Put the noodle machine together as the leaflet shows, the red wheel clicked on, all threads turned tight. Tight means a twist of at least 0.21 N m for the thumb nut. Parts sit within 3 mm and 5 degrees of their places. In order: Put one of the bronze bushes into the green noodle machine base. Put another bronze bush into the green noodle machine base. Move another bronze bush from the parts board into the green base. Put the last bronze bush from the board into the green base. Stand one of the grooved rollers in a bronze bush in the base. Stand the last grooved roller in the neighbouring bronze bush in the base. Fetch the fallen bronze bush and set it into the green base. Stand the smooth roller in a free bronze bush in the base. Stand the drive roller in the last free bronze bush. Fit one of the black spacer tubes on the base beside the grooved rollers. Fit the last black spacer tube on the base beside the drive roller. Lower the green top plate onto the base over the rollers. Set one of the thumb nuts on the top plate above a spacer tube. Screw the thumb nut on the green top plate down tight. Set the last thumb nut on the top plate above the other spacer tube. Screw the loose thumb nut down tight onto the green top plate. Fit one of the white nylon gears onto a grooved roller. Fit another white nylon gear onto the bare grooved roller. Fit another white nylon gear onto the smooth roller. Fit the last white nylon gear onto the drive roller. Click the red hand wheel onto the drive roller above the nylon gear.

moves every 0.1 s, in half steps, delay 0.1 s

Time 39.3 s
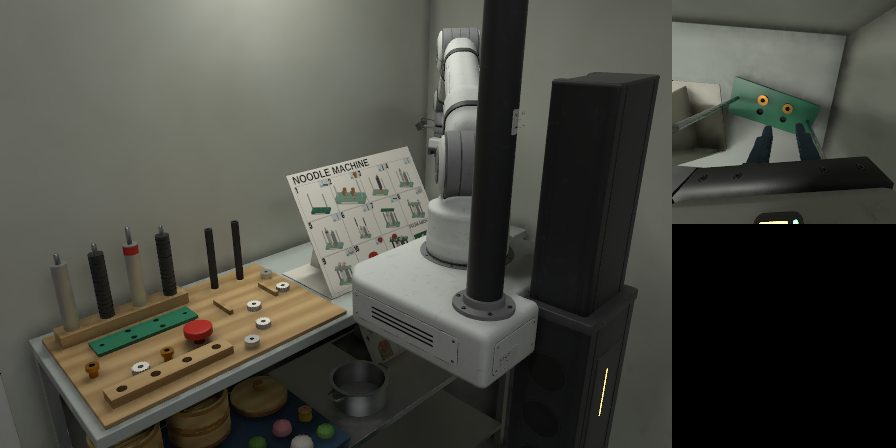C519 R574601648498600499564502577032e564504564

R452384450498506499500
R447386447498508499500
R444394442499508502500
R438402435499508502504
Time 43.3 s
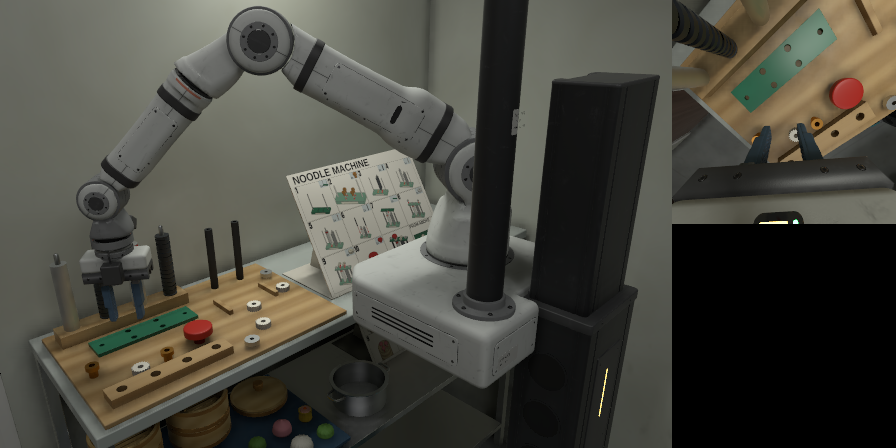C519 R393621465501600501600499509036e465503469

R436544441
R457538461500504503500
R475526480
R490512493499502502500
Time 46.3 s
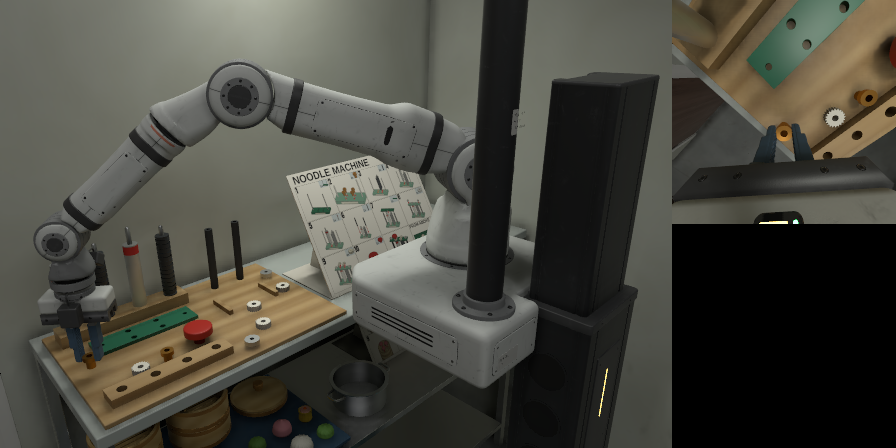C519 R384630455500600500600500505021e459517464

R517490517
R537476537
R561460559
R577452571
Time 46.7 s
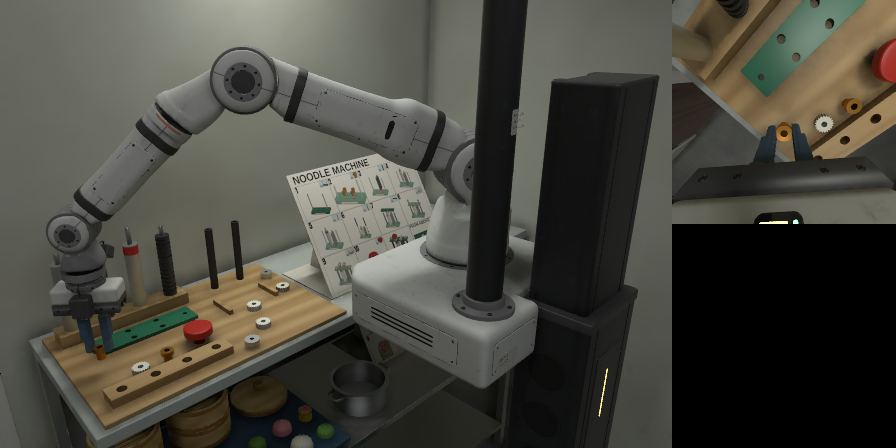C519 R391626462499600500600500505021e463507468

R587446581
R591444586
R592444587
R591444586
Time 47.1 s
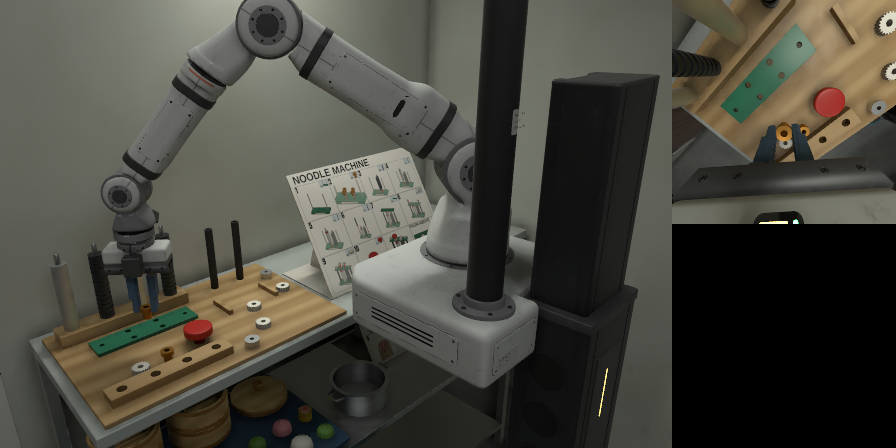C519 R411613482499600500600501505021e475488477

R591444586
R592444587
R592444587
R591442586
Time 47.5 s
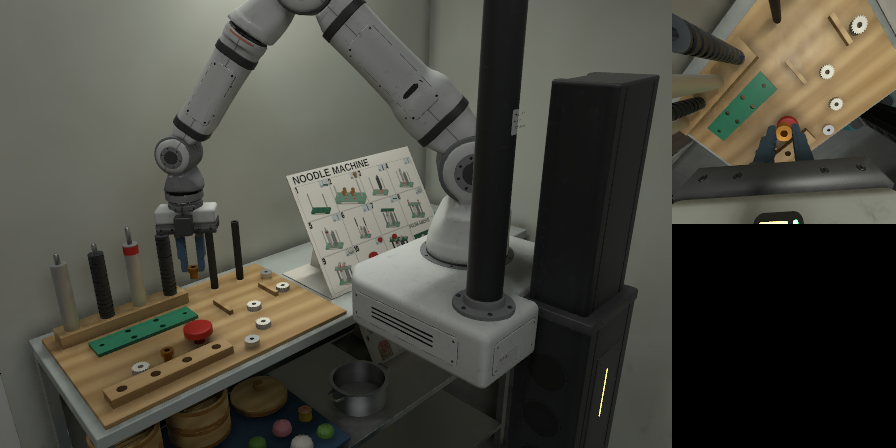C519 R428602497499600500600501505021e490474486

R590442588
R590444588
R590444588
R590444588
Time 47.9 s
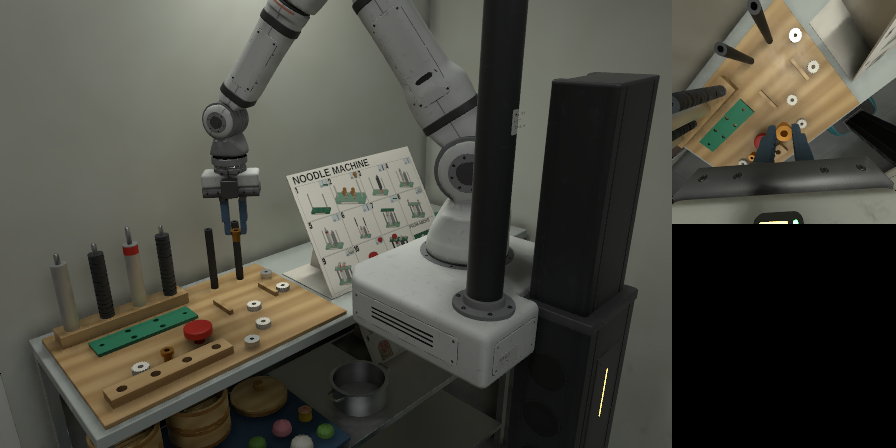C519 R447591516499600500600501505021e507463493

R590442588
R592444587
R593450590
R593456590
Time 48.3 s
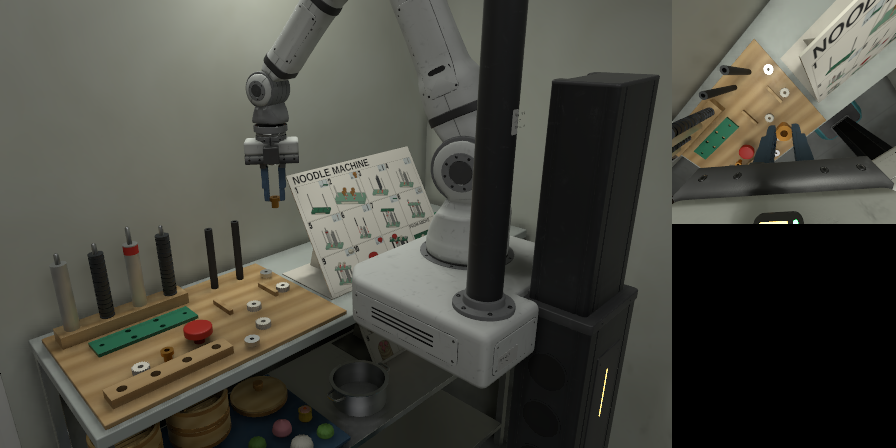C519 R466579534499600500600501505021e524457495

R595466594
R596476595
R598484596
R597486598
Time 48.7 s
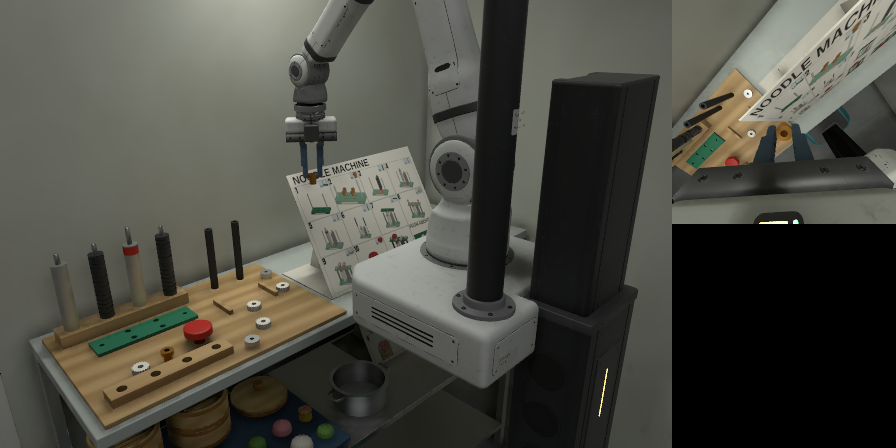C519 R489573556499600500600501505021e534455498

R597488598
R600488597
R600488597
R600488597
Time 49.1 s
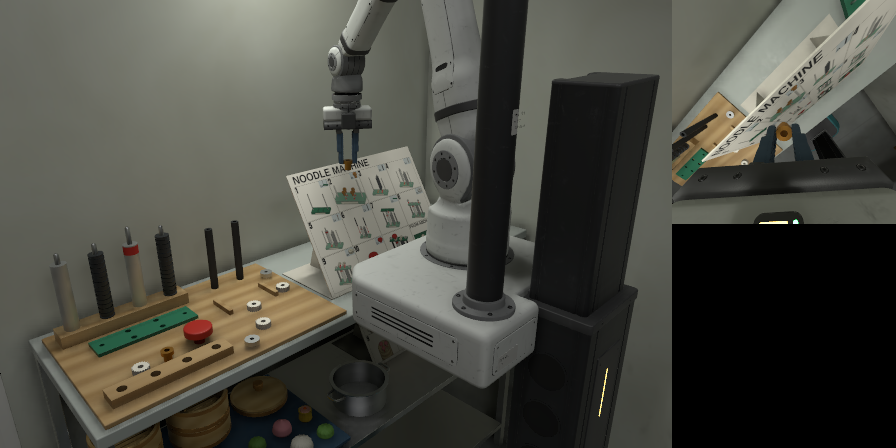C519 R507571573499600500600501505021e539456505

R599488599502500497500
R599488599
R600488597
R600488597
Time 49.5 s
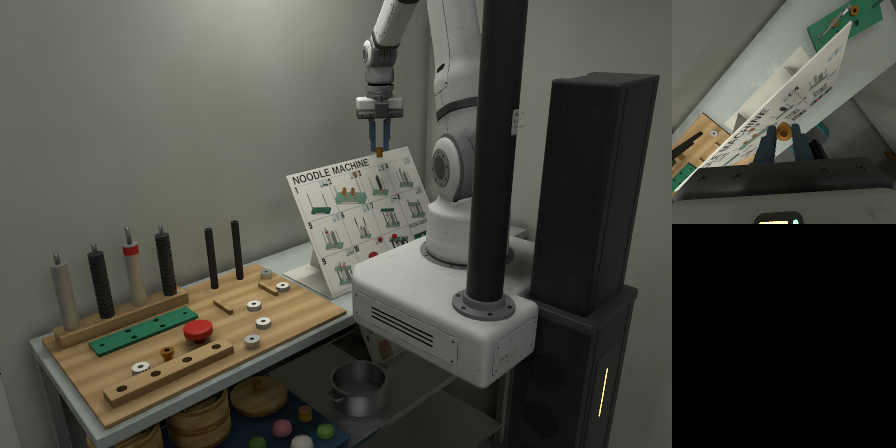C519 R528569593500600501600500505021e545459516

R599490599
R599494599
R599500599
R598510596
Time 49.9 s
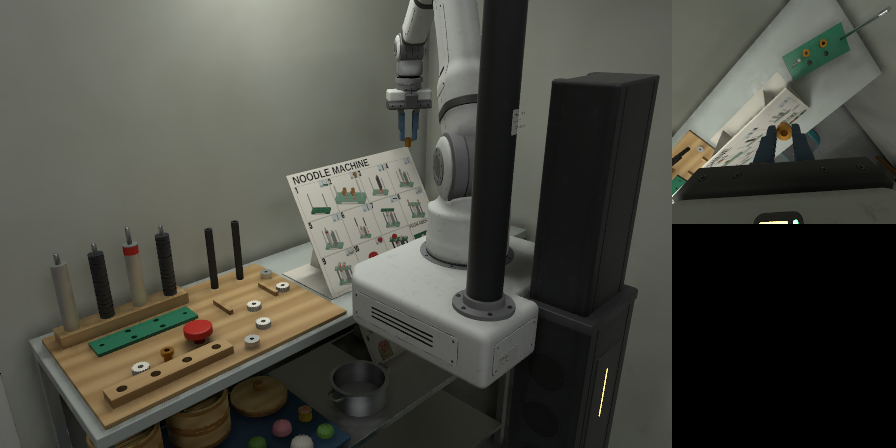C519 R551568616500600501600500505021e551466529

R593536590
R581564582
R570590571
R563606563
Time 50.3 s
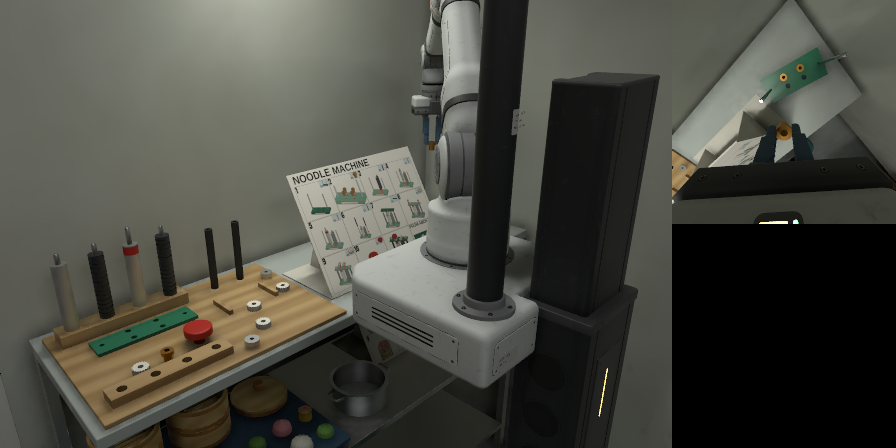C519 R566580630500600501600500505021e559480546

R559612558
R556614556503500500500
R546622546
R531626532
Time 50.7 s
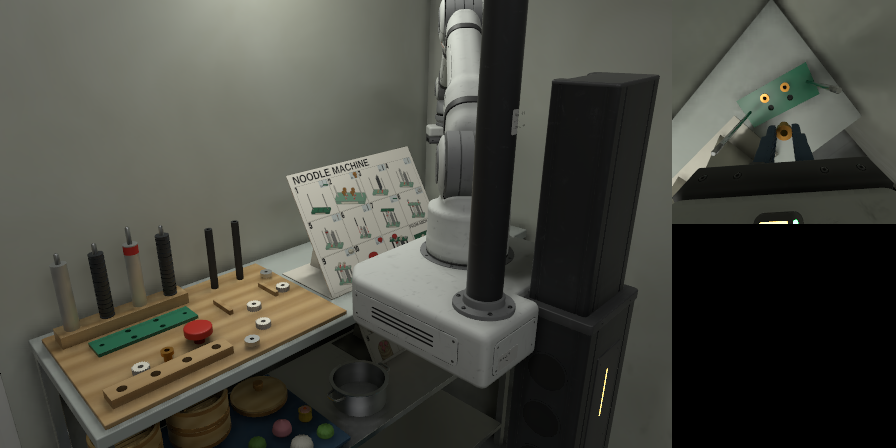C519 R578604641500600502600500505021e566498560

R516622519
R504612508
R499588502
R497560500
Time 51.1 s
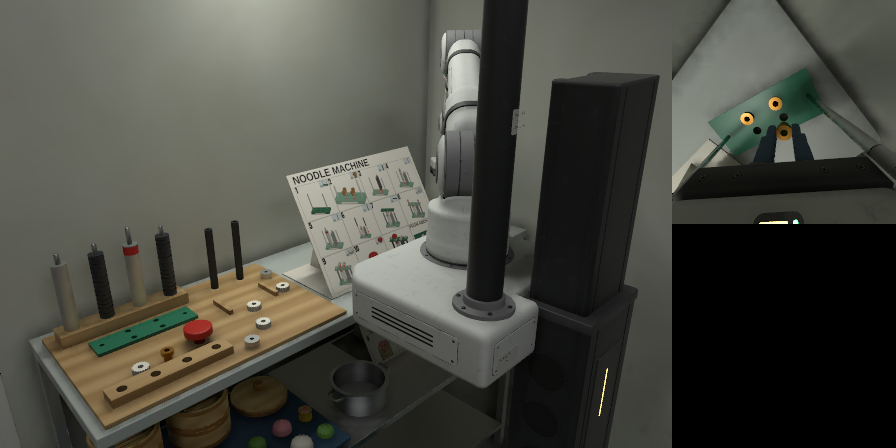C519 R580627643500600502600500505021e568513567

R498530499
hold
R500500500
hold
hold
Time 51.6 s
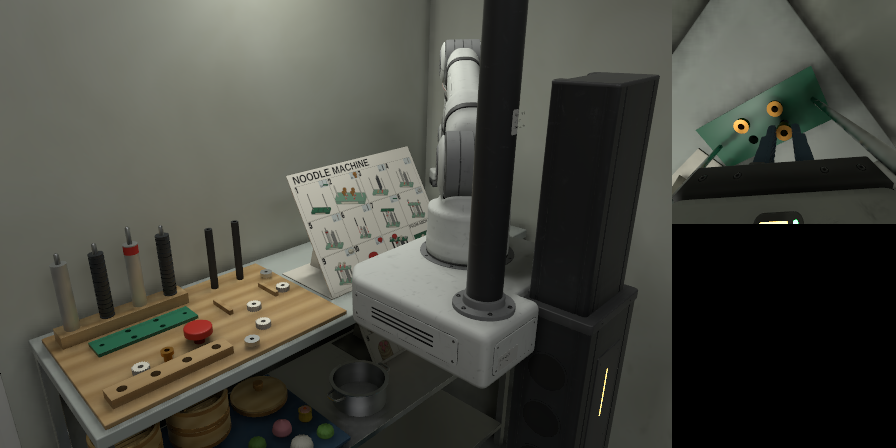C519 R580631643500600502600500505021e568516568

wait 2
R501502498
R501504498
R500508500
R500510500
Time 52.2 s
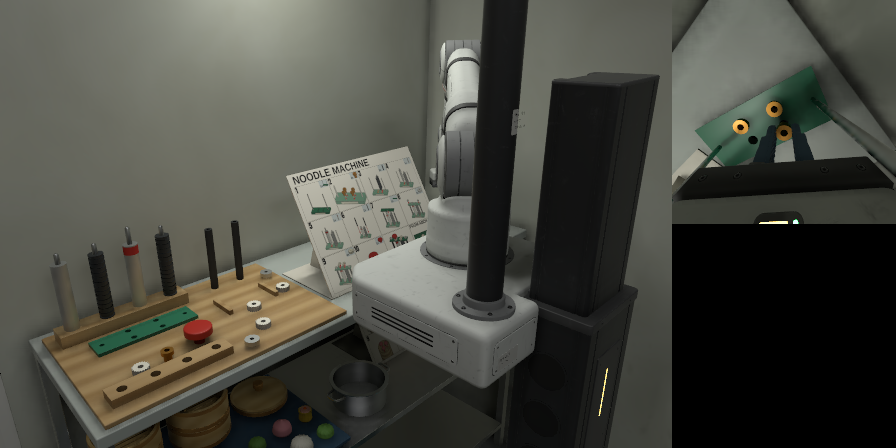C519 R580631643500600502600500505021e568516568

R500510500
R500510500
R500510500
R500510500
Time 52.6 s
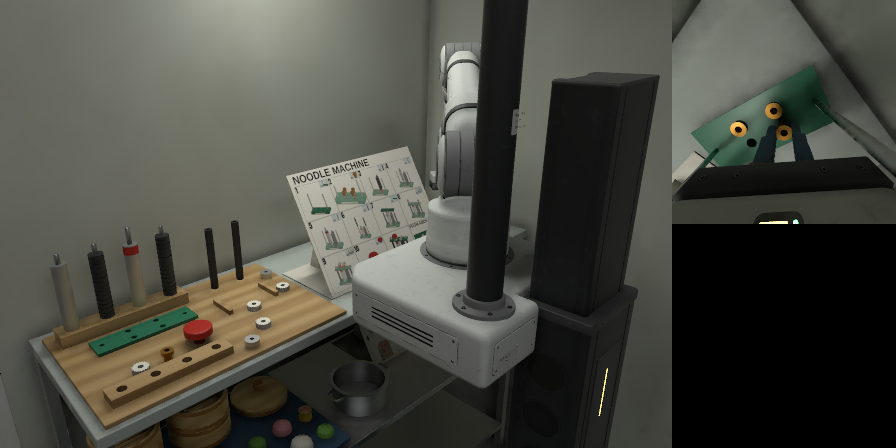C519 R580634643500600502600500505021e568518569

R500510500
R500510500
R500506500
R500502500
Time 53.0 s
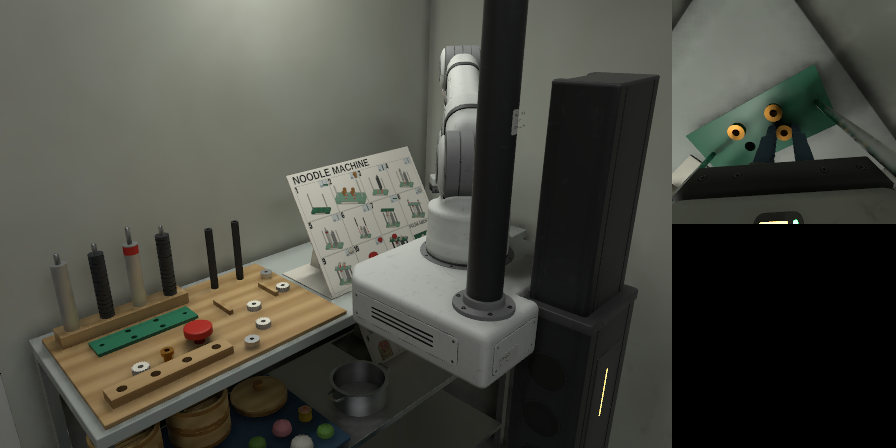C519 R580636643500600502600500505021e568519569

hold
hold
R500502500500500500511
hold
hold
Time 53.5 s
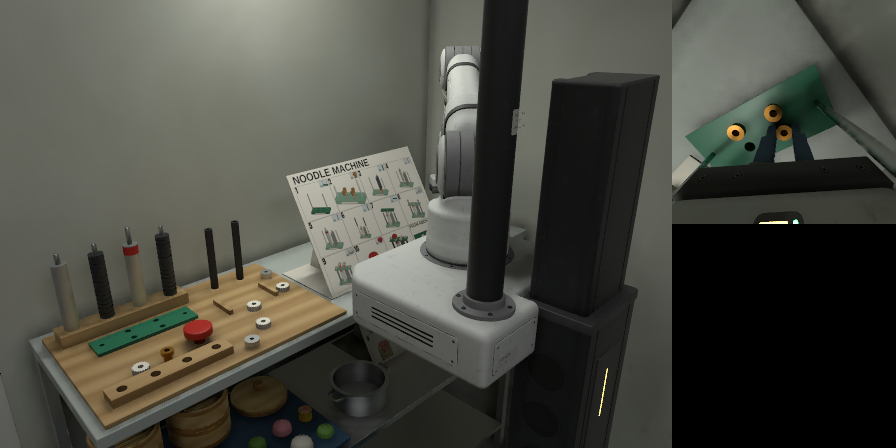C519 R580636643500600502600500505032e568519570

hold
R500484500
R500460500
R500428500
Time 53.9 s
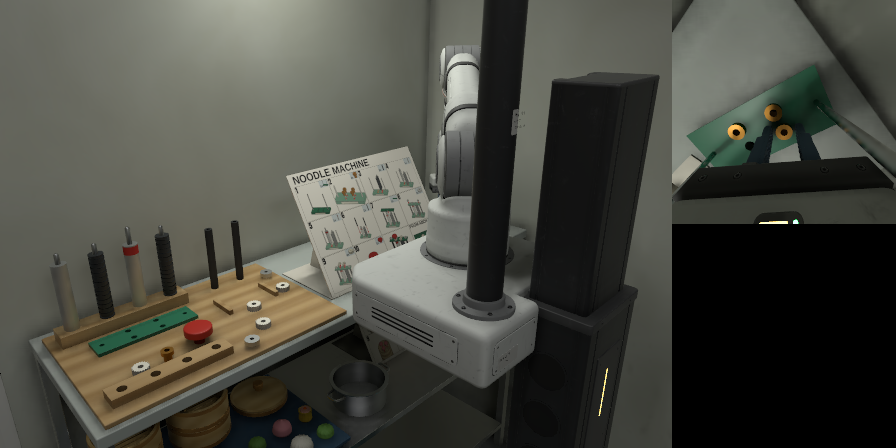C519 R580633643500600502600500505032e568517569

R501400498
R496380492
R488372486
R474376471498498499500
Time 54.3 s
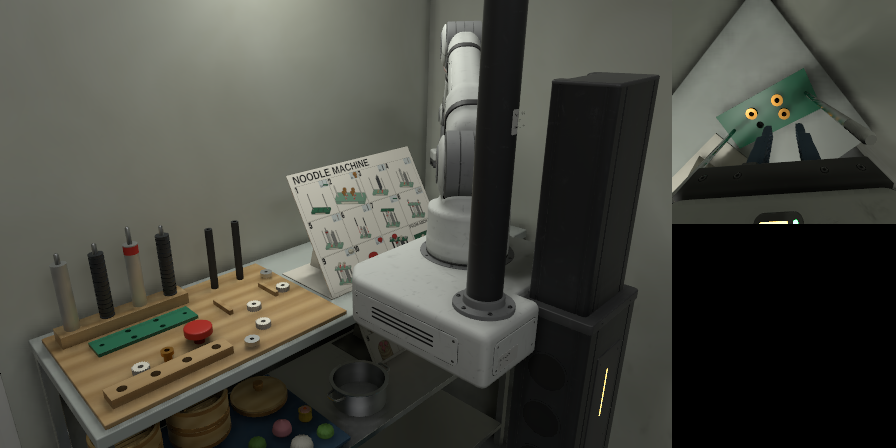C519 R578606642500600503600500505032e566501562

R460382456498494499500
R450388446500494500500
R446390441499494502500
R444398437499494502500
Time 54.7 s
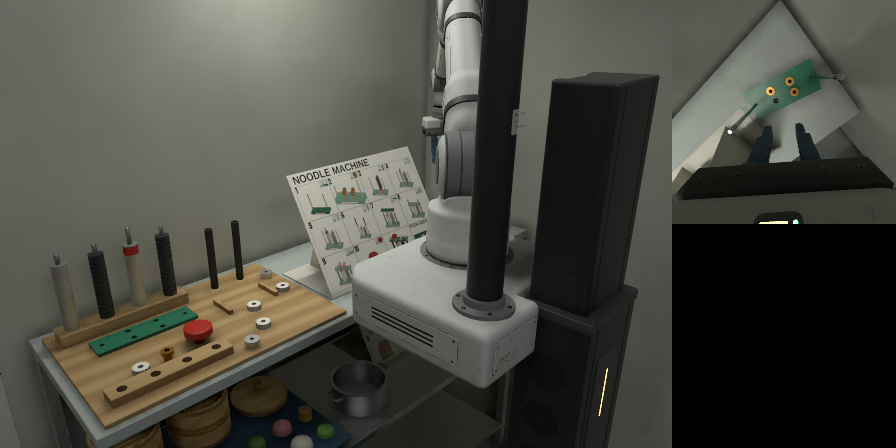C519 R569585632500600502600499509032e561482548

R438408432497494500500
R426432421498492499504
R416464412500490500500
R412494404499490502500
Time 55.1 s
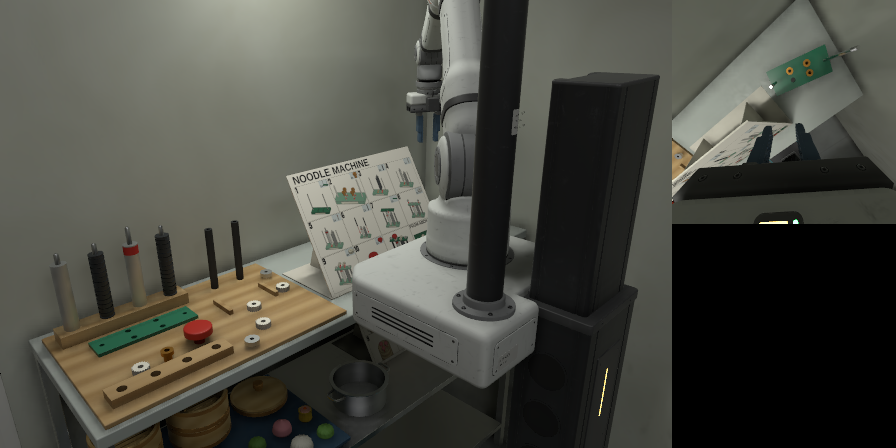C519 R554570616500600503599499515036e553468531

R412512404497490500500
R412522404497490500500
R410526402499490502500
R410528402499490502500
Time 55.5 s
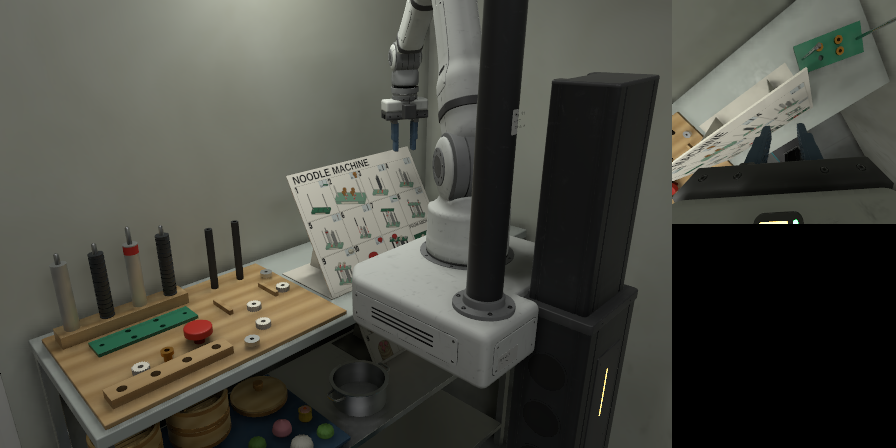C519 R535574595500600502598499522036e547461519

R412528404499490502500
R411528405499490502500
R411528405499490502500
R411528405499490502500
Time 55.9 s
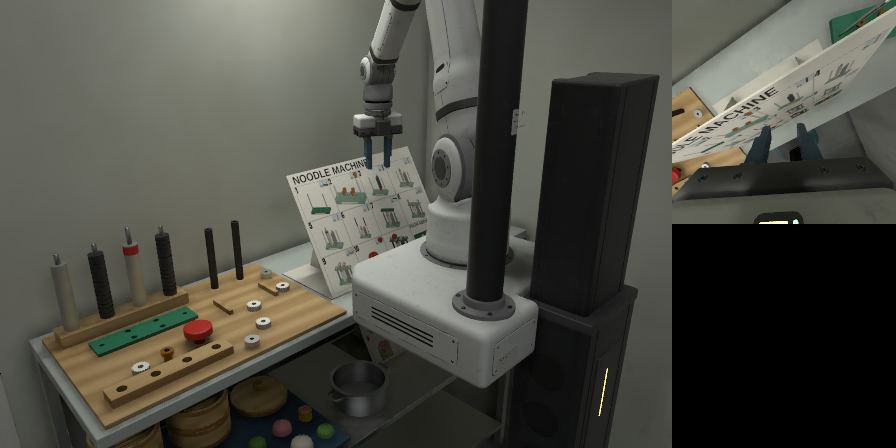C519 R514581572500600502595500530036e540458510

R411526405499490502500
R411528405497490500500
R409528404497492500500
R409528404499490502500
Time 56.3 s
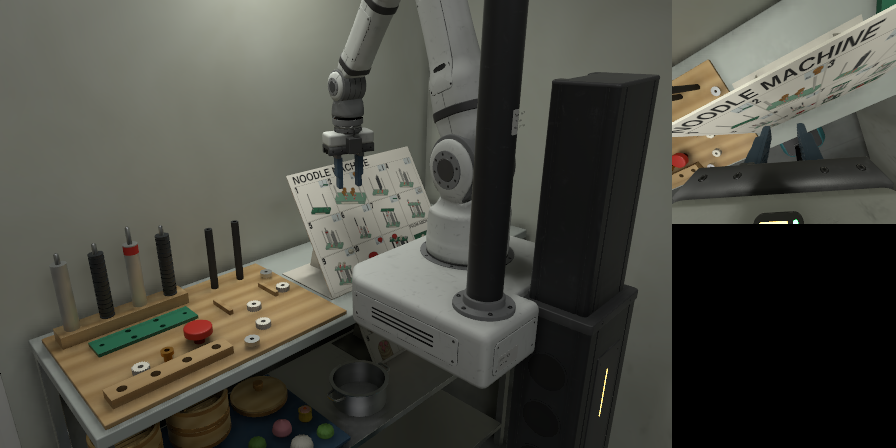C519 R497586555500600501593500535036e533457504

R411528405499490502500
R411530405499490502500
R410534407499490502500
R410536407499490502500
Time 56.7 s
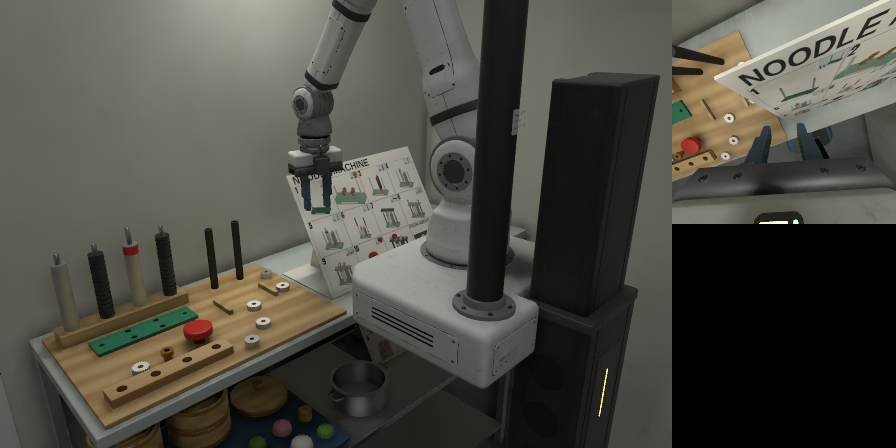C519 R479592534500600501591500542036e523458499

R411538405499492502500
R410540407499492502500
R410542407497490500500
R408542408497490500500
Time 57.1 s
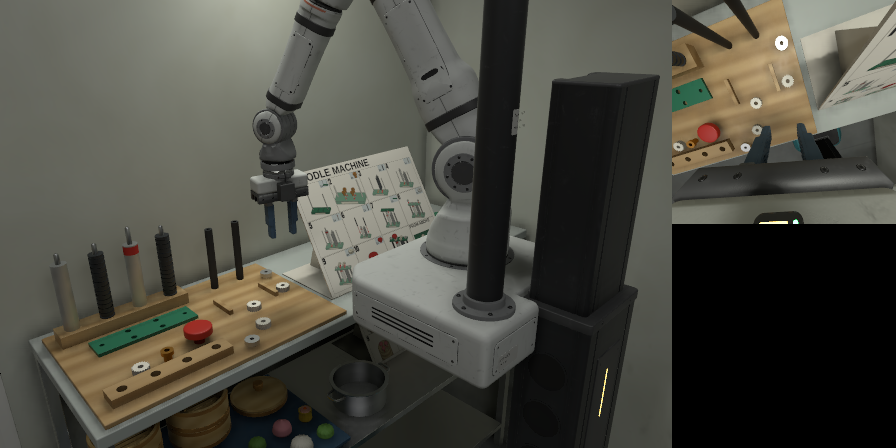C519 R461600514500600501588500548036e508463494

R410540407499490502500
R410540407499490502500
R410542407499490502500
R410542407499490502500
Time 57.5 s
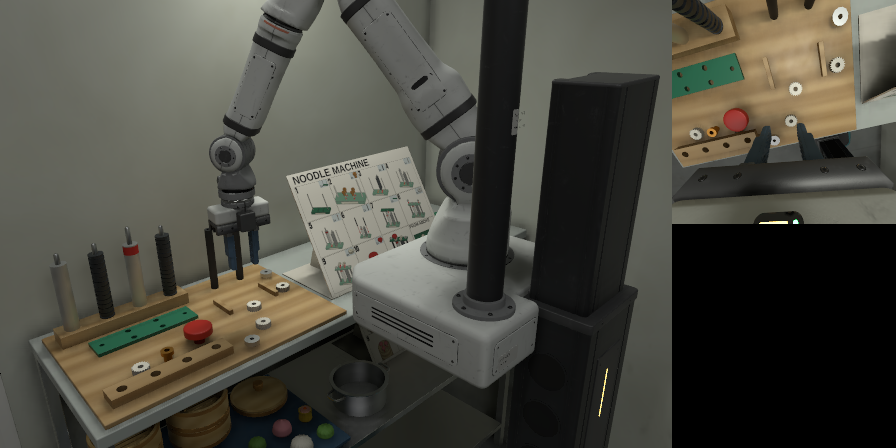C519 R440610492500600500583500555036e492472486

R410542407499490502500
R410540407500492500500
R410540410500492500500
R420542419499492502500
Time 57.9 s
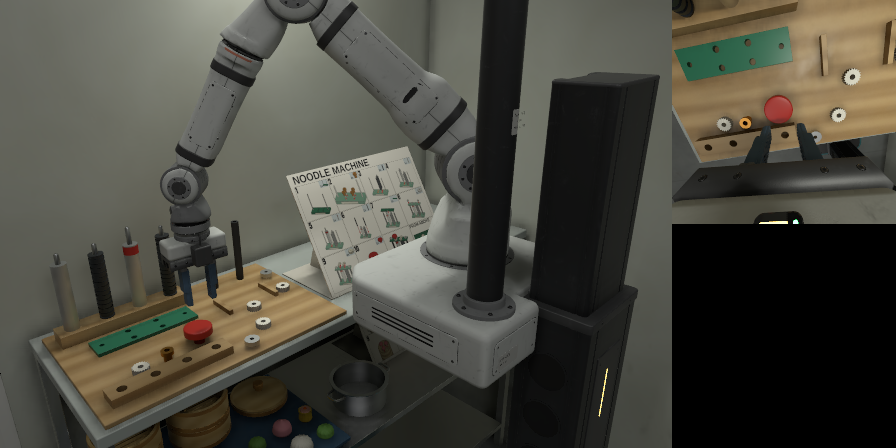C519 R422619473501600501580499560036e479483475

R437544434497492500500
R457544457
R477546481499498502500
R492536494
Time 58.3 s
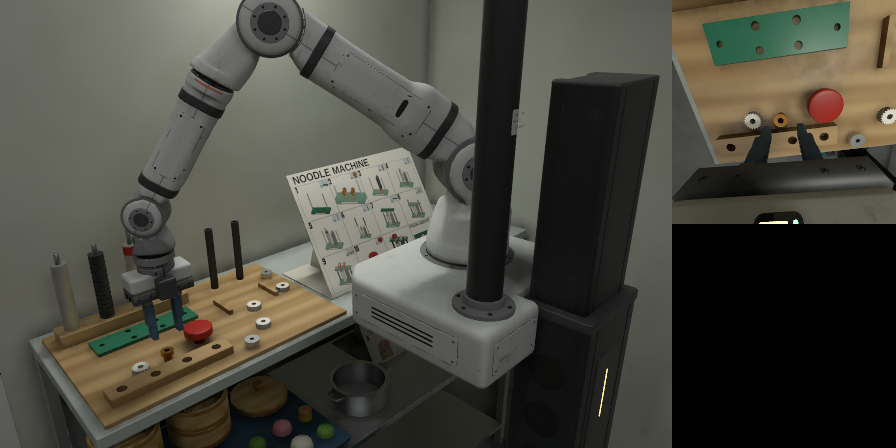C519 R415628465501600500578500563036e471494469

hold
hold
hold
hold
R499510502
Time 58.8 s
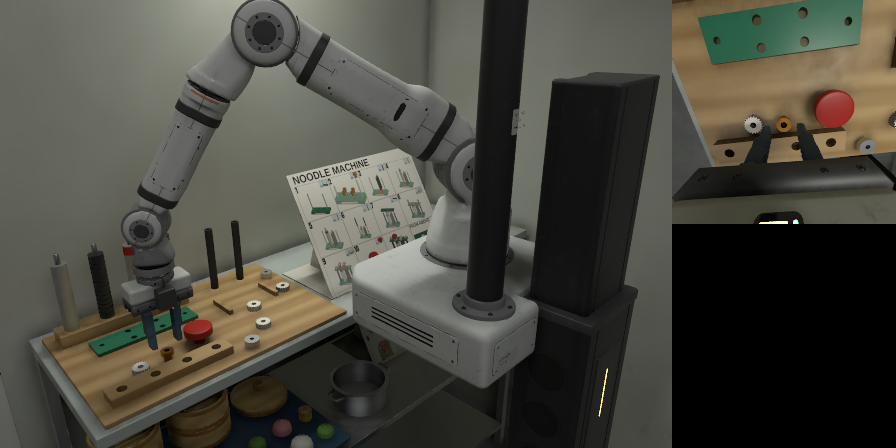C519 R414629465500600500578500563036e470495469

R499520502
R499524502
R500522500
R500516500
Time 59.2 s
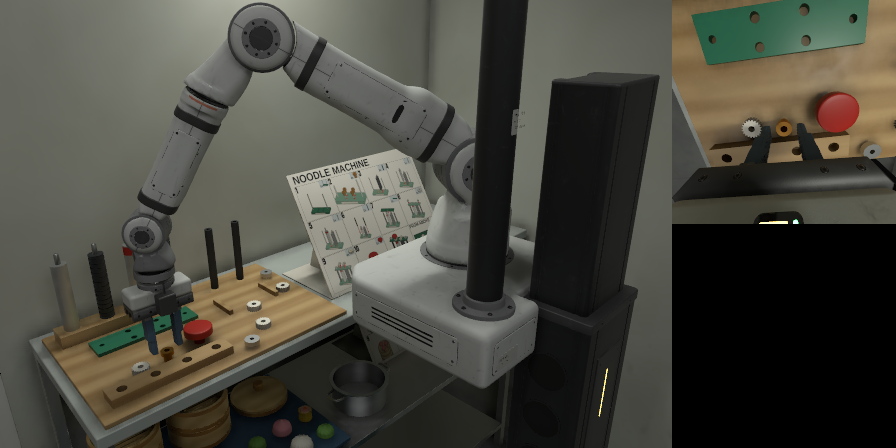C519 R414633465500600500578500563036e468498469

R500510500
hold
hold
R500500500500500500464
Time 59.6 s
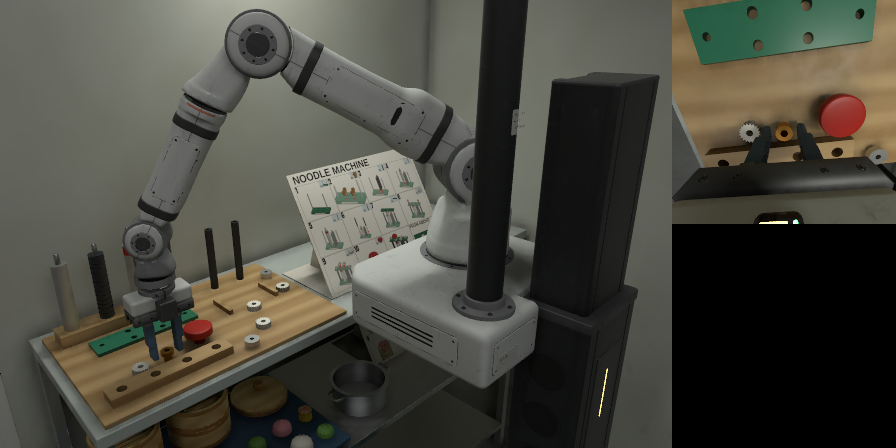C519 R414635465500600500578500563036e467499469

hold
hold
hold
hold
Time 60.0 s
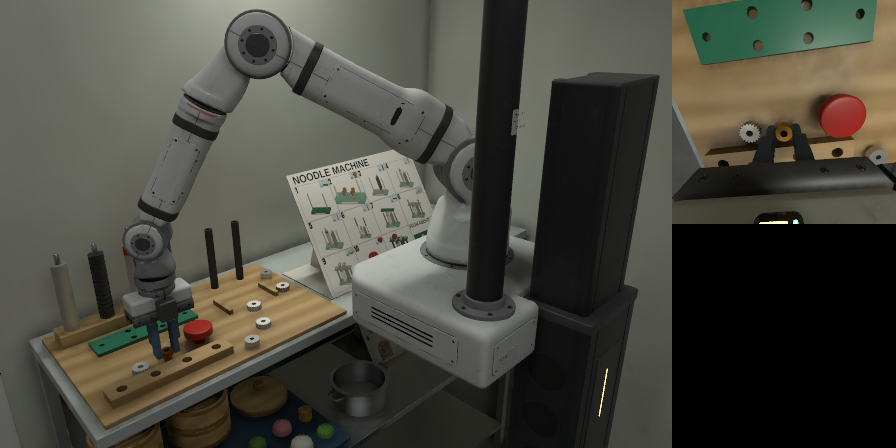C519 R414635465500600500578500563021e467499469

hold
R501496498
R501488498
R500480500
R500476500
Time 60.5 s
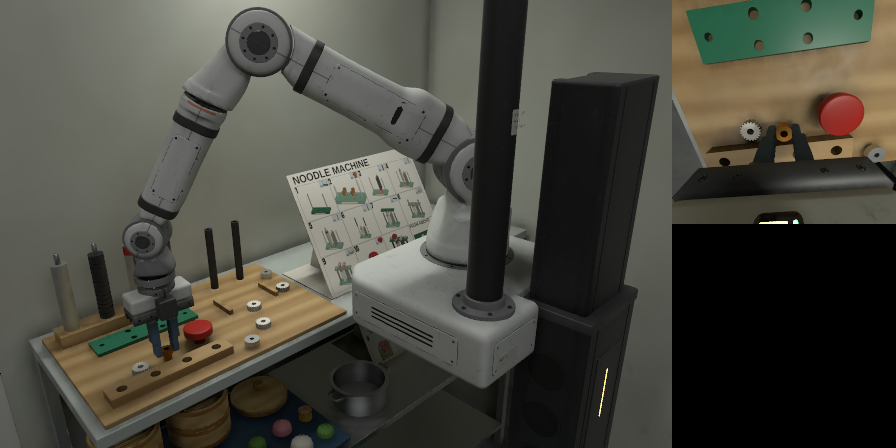C519 R414632465500600500578500563021e468498469

R500478500
R500486500
hold
hold
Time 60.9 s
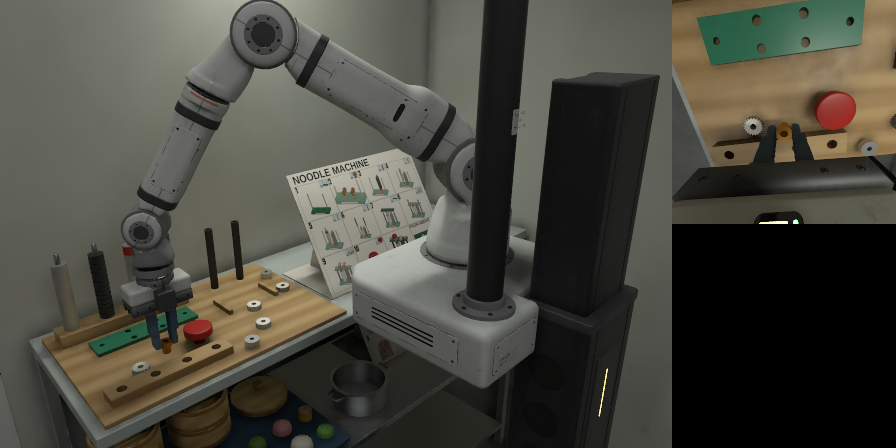C519 R414630465500600500578500563021e470496469

R500474500
R503450502
R515436516
R533438536
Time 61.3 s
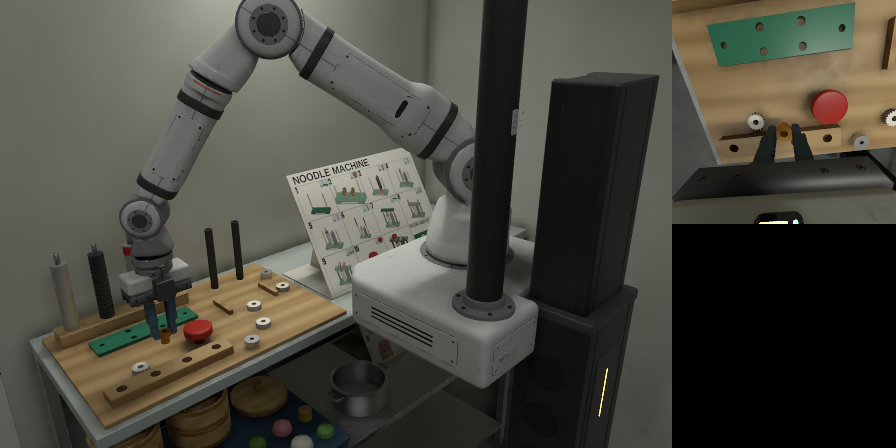C519 R415622466500600500578500563021e474490470

R554442562500498500500
R573450583
R583456593501498498500
R585458594501496498500
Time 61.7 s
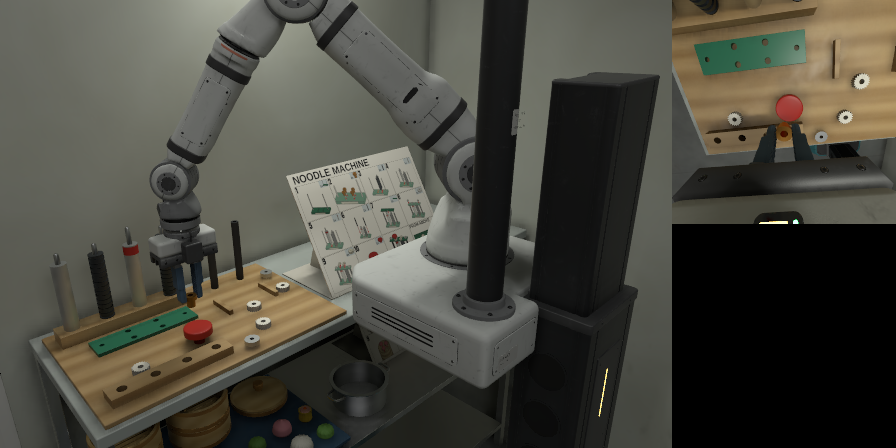C519 R429611482499600500577501564021e485477479

R585458594
R586458595501498498500
R585458597501498498500
R584460596
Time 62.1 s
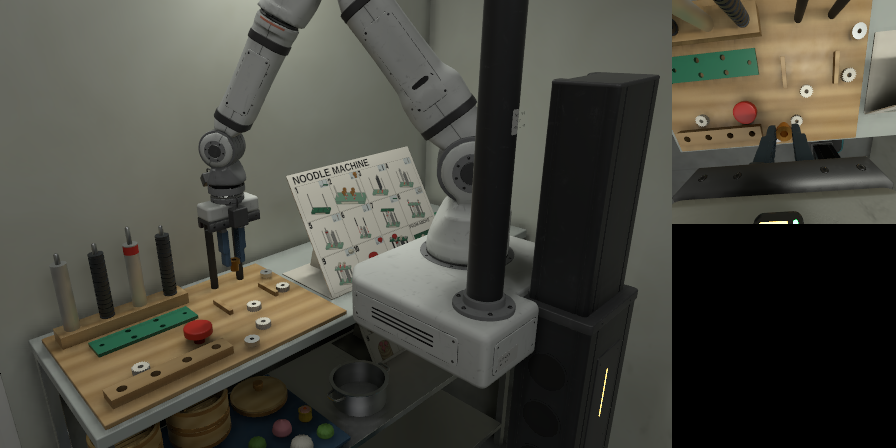C519 R447602502500600500576500565021e500467489

R584460596501498498500
R586458595501496498500
R585458597
R585460597
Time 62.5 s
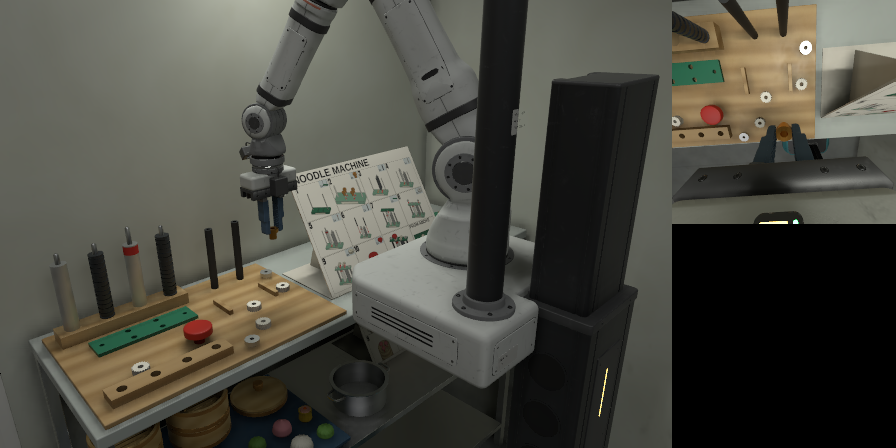C519 R465593522500600500574501567021e515460496

R585464597501498498500
R587466598503496500500
R586468600
R587468598501498498500
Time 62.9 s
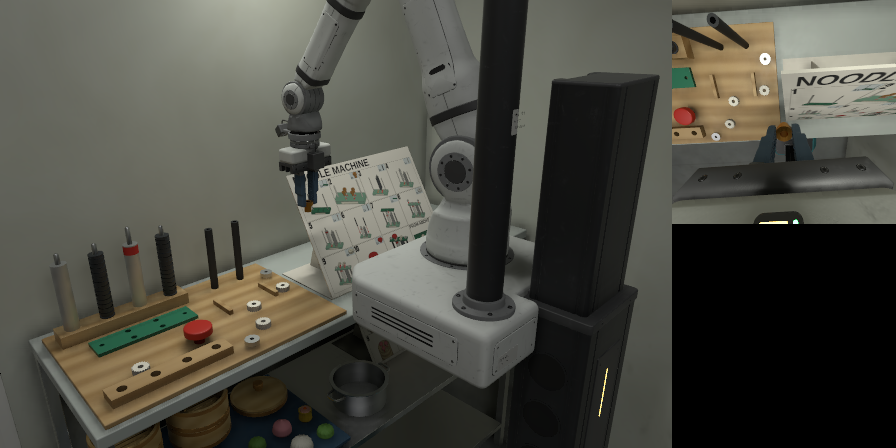C519 R485585545499600500573501568021e528457500

R586468600501498498500
R587468601501496498500
R587468601
R586470602501498498500
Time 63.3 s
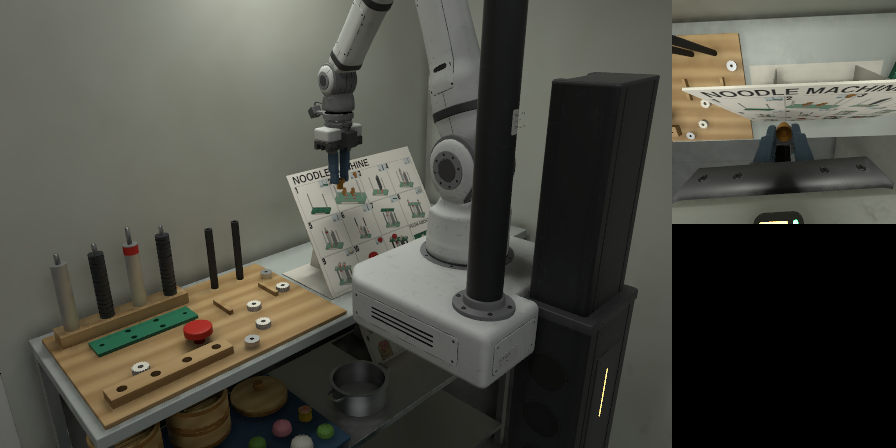C519 R501579563499600500572501570021e536456504

R585470601502498497500
R587468601
R587468601501498498500
R587470601501496498500
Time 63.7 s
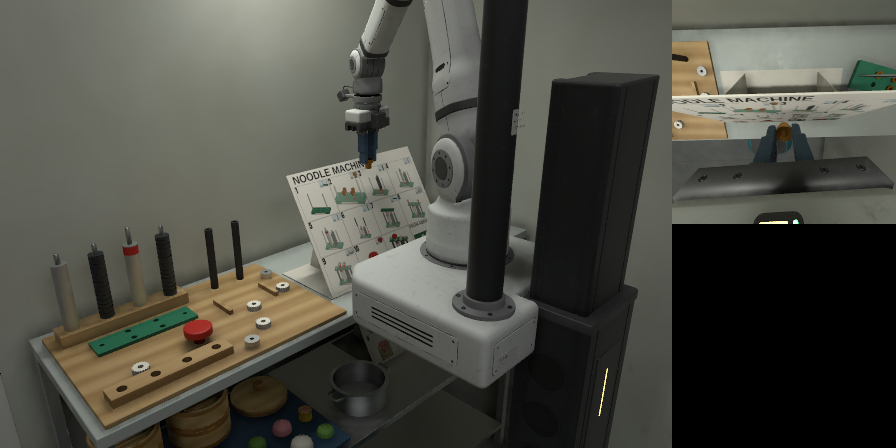C519 R519573584500600501571500571021e542458512

R587470601
R587470601501498498500
R587474601501498498500
R588480604501498498500
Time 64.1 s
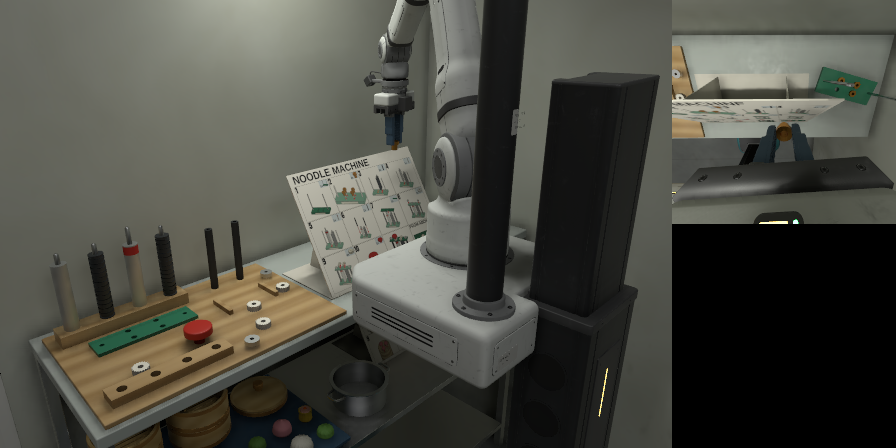C519 R538567605500600501569499572021e547463523

R588490604501496498500
R587504601
R580532591500498500500
R568562580
